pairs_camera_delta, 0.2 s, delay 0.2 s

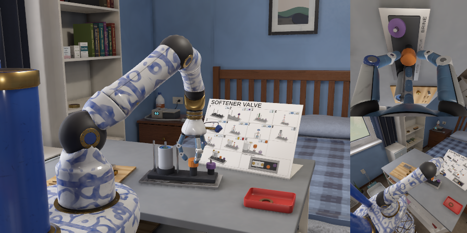R 68 151 1392, -1 98 20, -69 14 -71, 42, tips 0 -28 146, 25 15 146, -25 15 147. Base. Camera 510, -2 -98 -19

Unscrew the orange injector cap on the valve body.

position x=+6 y=-9 z=-5 rotation rx=-0.5 ry=+52.2 rz=+11.8 grip=+3 thumb thumb_x=+0 thumb_y=-2 thumb_z=+1 index index_x=+1 index_y=+0 index_z=+0 middle middle_x=-1 middle_y=+0 middle_z=+0 | base forward=+0 left=+0 turn_left=+0.0
